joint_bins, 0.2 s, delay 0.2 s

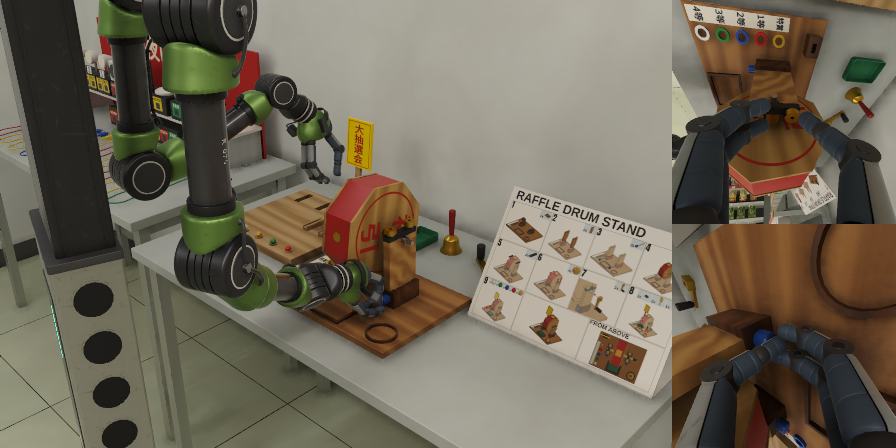R joints -38 -10 71 -128 -27 -44, 469 -4 38, 61 19 -77, -74 -22 -64, 0, tips 0 -6 140, 12 3 146, -12 -8 139. L joints 9 -11 125 5 -66 -164, 478 236 262, 19 -23 -96, 94 32 11, 29, tips 0 24 145, 12 -22 146, -12 -23 146. Torso joints 795. Base. Camera -217 -1250 905, 39 82 -43, 90 -44 -3

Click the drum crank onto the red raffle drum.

126 125 133 133 128 123 10 128 127 129 128 128 129 128 129 129 128 128 128 128 128 128 58 128 128 128 128 128 128 128 128 128 128 128 128 128
